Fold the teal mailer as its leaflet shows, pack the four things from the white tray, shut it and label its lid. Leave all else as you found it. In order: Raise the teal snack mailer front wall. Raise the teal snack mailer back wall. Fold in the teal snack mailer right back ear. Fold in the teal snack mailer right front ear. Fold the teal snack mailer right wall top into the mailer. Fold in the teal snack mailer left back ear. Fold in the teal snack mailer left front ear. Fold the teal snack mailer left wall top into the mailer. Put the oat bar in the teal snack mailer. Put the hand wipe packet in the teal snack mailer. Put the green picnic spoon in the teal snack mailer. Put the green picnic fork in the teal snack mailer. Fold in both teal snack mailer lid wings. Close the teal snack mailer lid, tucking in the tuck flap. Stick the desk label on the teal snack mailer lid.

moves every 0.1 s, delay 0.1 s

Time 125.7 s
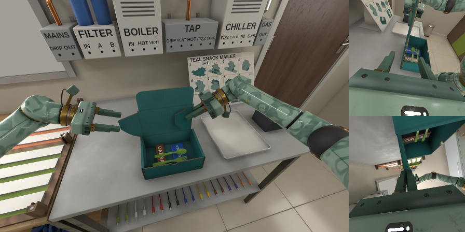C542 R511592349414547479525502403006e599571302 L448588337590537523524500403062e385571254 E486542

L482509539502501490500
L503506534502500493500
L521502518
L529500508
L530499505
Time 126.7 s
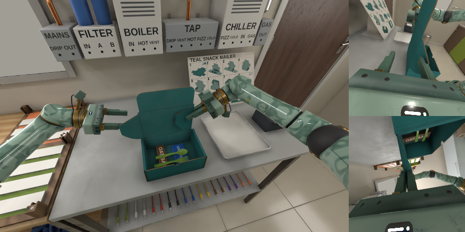C542 R511592349415547477527502404006e599571302 L459591340594525524524500403062e391578256 E486542

L538500491
L534500505
L527500514
L516500512
L507500506
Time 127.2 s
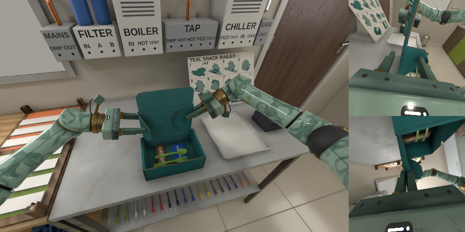C542 R511592349415547478525501403006e599571302 L475591340594524523524499403062e397580261 E486542

L501500501
hold
hold
L500500500500500500460
L500500500500500500460
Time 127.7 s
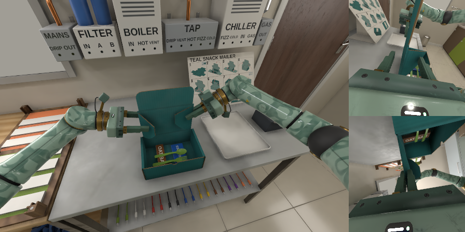C542 R511592349414547479525502403006e599571302 L476591341594525523524500403062e397580261 E486542

L500499500500499501460
L501499500500500500490
L501499499500500500494
L501499499500500500493
hold
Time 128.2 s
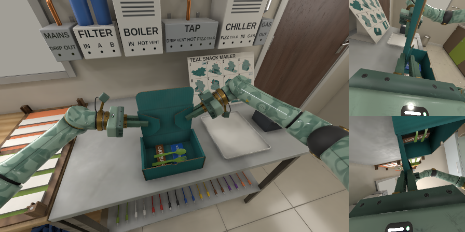C542 R511592349415547478526501403006e599571302 L476591341594525523524500403007e397580261 E486542

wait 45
L501499499500500500506
hold
hold
hold
L493500498
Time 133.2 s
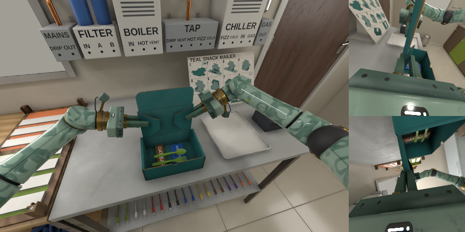C542 R511592349415547478525501403006e599571302 L476591341594525523524500403013e397580261 E486542

L476500493
L464493493499499502500
L467476501498499508500
L482459512496500514500
L494450520495501519500
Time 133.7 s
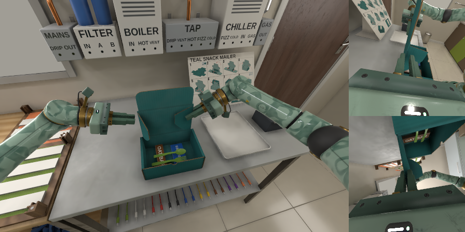C542 R511592349414547479525502403006e599571302 L463582342591535523524500403013e390570261 E486542

L509452523495500521500
L531466521495500522500
L549481518495500522500
L557489517496500522500
R501500499501500501500 L552492507496499519500
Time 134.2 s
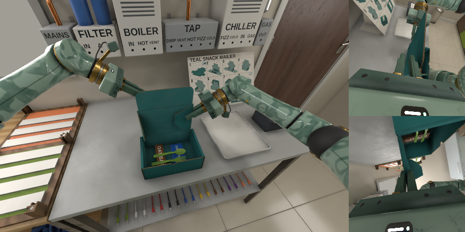C542 R511592349414547479525502403006e599571302 L480567352571568516523499403013e407544281 E486542

R501500497504500501500 L535496485498499513500
R501500495506501501500 L518499467499499507500
R501500493508500501500 L513499461499500506500
R502501493508500502500 L517502463500500506500
R503501495508502502500 L521509463502501507500
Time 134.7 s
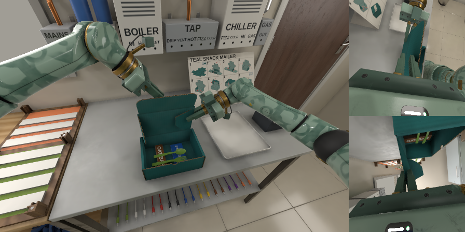C542 R512592346413546483526514405006e603572298 L493566339558580516525502403012e409537282 E486542

R501501495509503502500 L521517463504501508500
R499501495510503502500 L521525465507500509500
R500501494510502502500 L521531470509500510500
R501501492511502503500 L522536476509500510500
R501502491512502504500 L522538481509499509500
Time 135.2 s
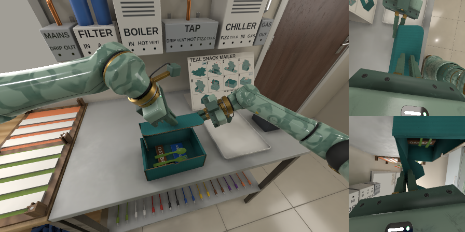C542 R513594343411546493525535410006e609575292 L503579323542586528524519405012e412535283 E486542

R501503490513502505500 L521535486510500506500
R501505489514501505500 L521533490510500504500
R501506488516501506500 L522532495510500502500
R501507488516500506500 L520531497509501502500
R501508488516500506500 L512528496508501501500
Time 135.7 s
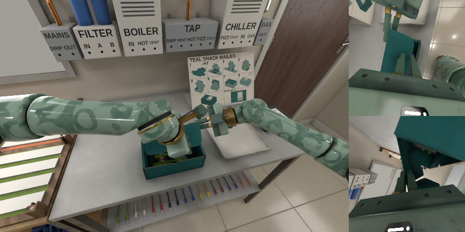C542 R514597338408538507519562424006e615579282 L513595319535583544522538410012e422540287 E486542

R500509488516500505500 L505526496507501501500
R500510489517499505500 L502524496505501501500
R500510489516499505500 L502522496504500501500
R500510489515499505500 L501519497
R499510489514498505500 L501515496
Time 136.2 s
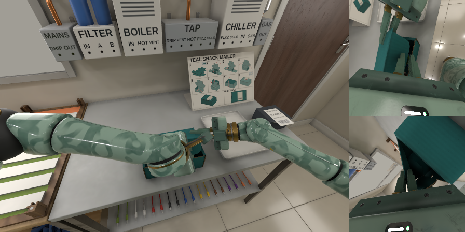C542 R515602334405526519513585448006e616587270 L514607316534579551521546414012e425547287 E486542

R499511490514498505500 L502508493
R499510492512498504500 L499495491499501499500
R499508495506499502500 L487477489495501498500
R499504497501499501500 L474467491490500496500
L465469496485501494500
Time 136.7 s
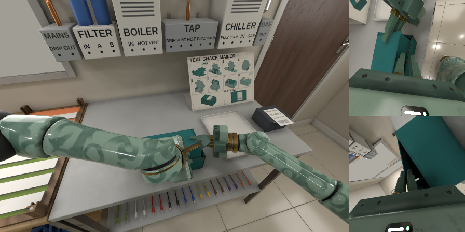C542 R515605332404518521509593465006e613594263 L509601311537582545522539411013e418544285 E486542

L460479505481501492500
L455490514478501491500
L456500518479501491500
L466508516485501492500
L480511510491501495500
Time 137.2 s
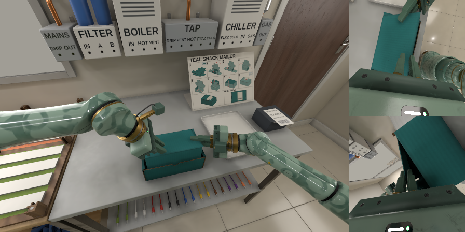C542 R515605332404518521510593465006e613594263 L489597317550585516524504403013e397547274 E486542

L492508504
L498502501499500500500
hold
hold
R500500500499500500524
R501498501
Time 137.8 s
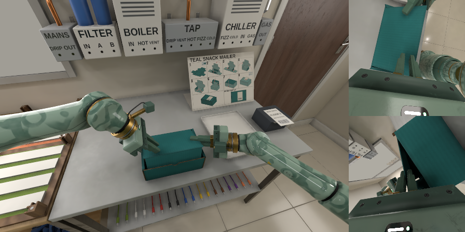C542 R515605332404518521509593465006e613594263 L486599318551585513524500403013e396548274 E486542

R501496501
R503495502499500501500
R513496504499501503500
R525498506499502506500 L500501499
R532499507499503506500 L500505498
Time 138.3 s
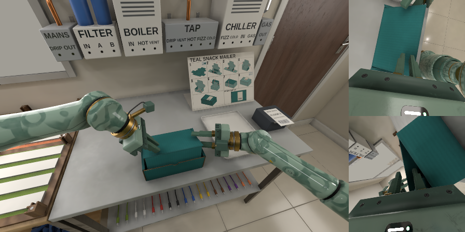C542 R519603333404516522507593463030e614593261 L486599318551585513524500403013e396548273 E486542

R536500508499504506500 L501510496
R544501509502507503500 L501514495
R553503509505510500500 L501517495
R559503509506513498500 L501518496
R559503509506513498500e503501472 L500517497
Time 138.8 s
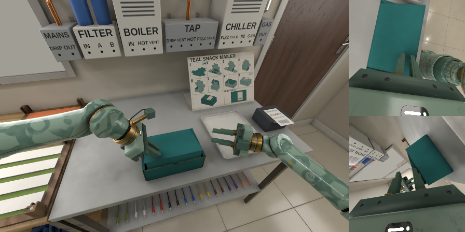C542 R543604338407510535497594466030e619592249 L487606316551585513524500403013e396552273 E486542

R559504509507513497500e494509474 L500514498
R561504509507514497500e493510477 L500512499
R561504509506514497500e495506482 L500510499
R560504509506514497500e490510488 L500508500
R562503509507514497500e488511492 L500505500
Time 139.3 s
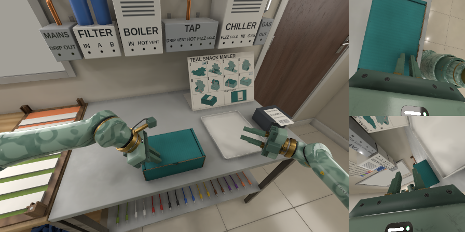C542 R575606343418509557495597478030e616596239 L487612315551585513524500403013e396555272 E486542

R562504509507514497500e492508497 L500504500499500500500
R561504510507514498500e491509503
R561503509507514498500e490509508
R561503509506514497500e493505511
R561503509506515497500e494505517
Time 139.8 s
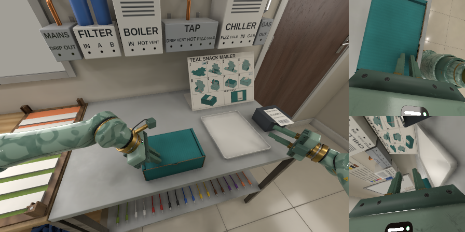C542 R608608348436503576496600492030e612600242 L487612315551585513524500403012e396556272 E486542

R561504509506515497500e496503521
R557503508506513497500e498500524
R537501506504509498500e500499517
R514501503e499500507
hold
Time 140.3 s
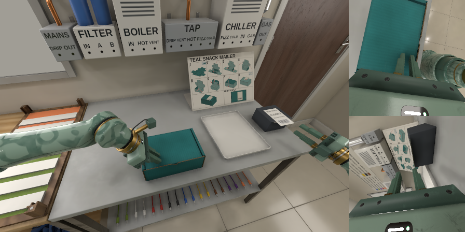C542 R633609351452498588499600502030e611600250 L487612315551585513524500403012e396556272 E486542

hold
hold
hold
hold
R500501501
hold
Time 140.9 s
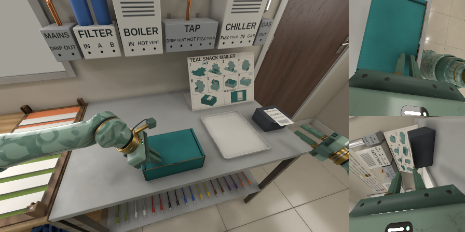C542 R633609351453498588499600502030e610600251 L487612316551585513524500403012e396556273 E486542

hold
hold
R499506511
R498512521
R497513524
R495510522
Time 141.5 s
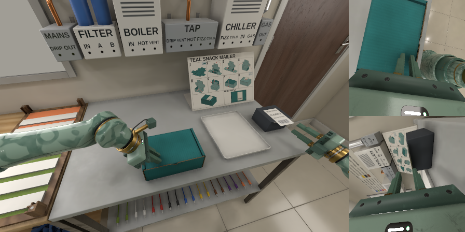C542 R633612357453498588499600502030e610599259 L487612315551585513524500403012e396556272 E486542

R493505519 L500504499
R493502515
R495501509
hold
hold
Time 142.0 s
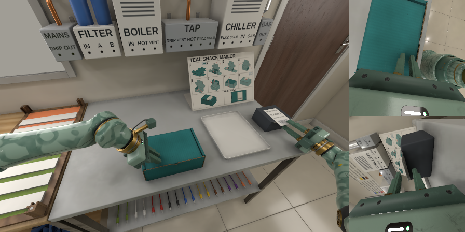C542 R630615365453498588499600502030e608598265 L487612315551585513524500403013e396556272 E486542

hold
hold
R500500500499500500470
hold
hold
hold
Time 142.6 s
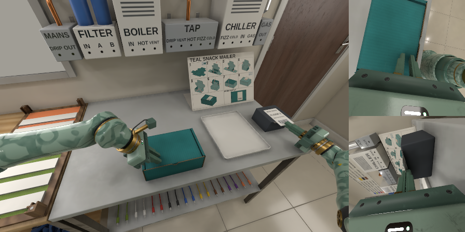C542 R630614365453498588499600501000e609598265 L487612316551585513524500403013e396556273 E486542

hold
R500501500500500500500
hold
Re505496497
R501501500e510493494
Re512492493
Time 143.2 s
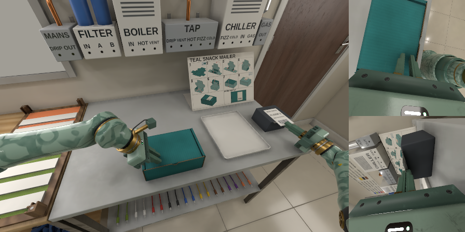C542 R630614365453498588499600502000e610596264 L487613316551585513524500403013e396556273 E486542

R501497499
R502487497
R502474494
R503464489
R497463487e514493470
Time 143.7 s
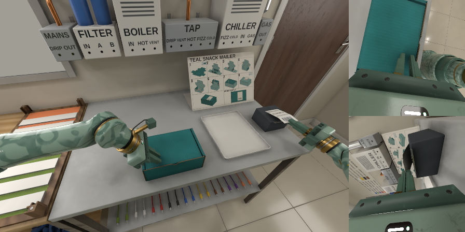C542 R631605362453499588499600501000e615594256 L487612315551585513524500403013e396556272 E486542

R480469484
R462479483
R449491483
R441499484
R439503484
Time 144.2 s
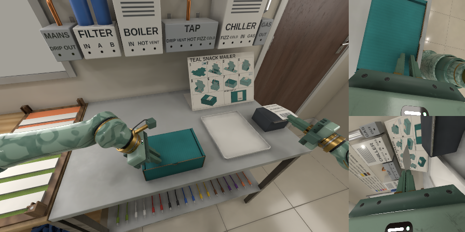C542 R610596353453499588500600501000e614597236 L487612315551585513524500403013e396556272 E486542

R439503484
R439503484500499500500
R439502484e492502480
R439503484e496499483
R439503484
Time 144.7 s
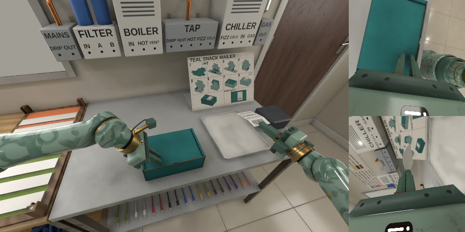C542 R578597345453499588500600501000e609600224 L487612315551585513524500403013e396556272 E486542

R442503485
R442501485e534472517
R440501484e544464537
R442504484500499499500e525480541
R442504484e498506533
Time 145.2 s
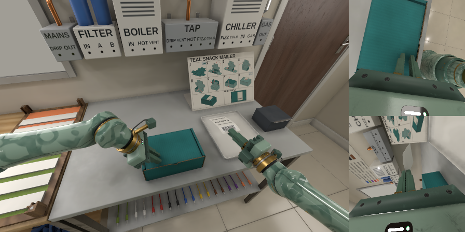C542 R547598336452498588499600502000e621590235 L487612315551585513524500403013e396556272 E486542

R441503484499500499500e481523523
R444503484
R446503483
R451503482500499500500
R455503482
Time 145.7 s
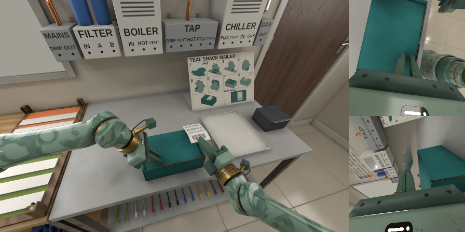C542 R518600327453498588500600502000e606604241 L487612315551585513524500403013e396556272 E486542

R458503482
R462502484500498500500e466519491
R477501490e480510494
hold
hold
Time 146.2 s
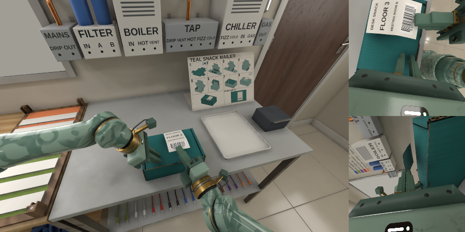C542 R504600321452498588500600502000e593612238 L487612315551585513524500403013e396556272 E486542

hold
R501507500500501500500
R502513500
R501512500
R500508500 L500502500
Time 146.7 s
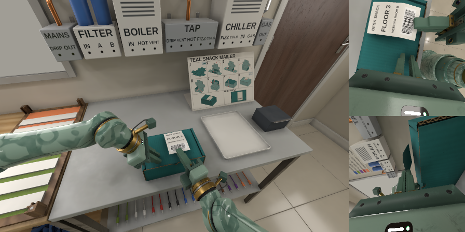C542 R504604321453498588500600502000e592612236 L487612315551585513524500403013e396556272 E486542

R500506500498500500500 L500493503
R501505499496500499500 L500484508
R501504498495500499500 L502484523
R500504498495500499500 L503490537
R500504500496500499500 L503495545500499500500
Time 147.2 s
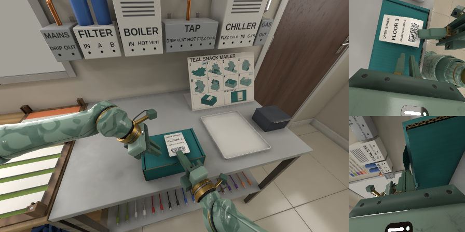C542 R504607320453505588501600495000e593612237 L487607325551585512524499403013e401553276 E486542

R500503500498500499500 L504496544
L517499531
L530503517
R500501499499500500500 L533509509
L526512506
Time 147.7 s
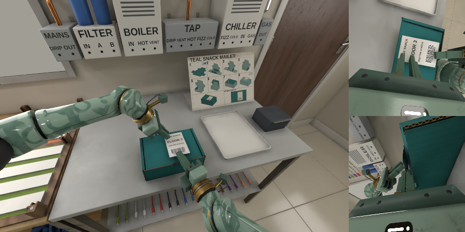C542 R504608320453507588502600493000e593612237 L497608339551585512524499403013e416553284 E486542

L515514503
R500500499 L505514501
L500509499
hold
hold
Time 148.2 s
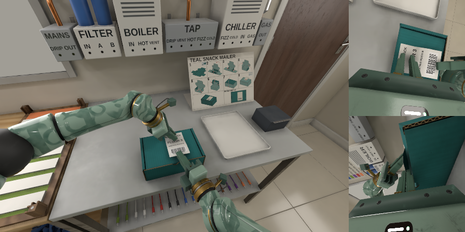C542 R504608320453507588502600493000e593612238 L501612340551585513525500403012e419556285 E486542

R500496499501500500514
R500493499 L500509500
R500497499500500500500
R501497498501500501500
R503497494
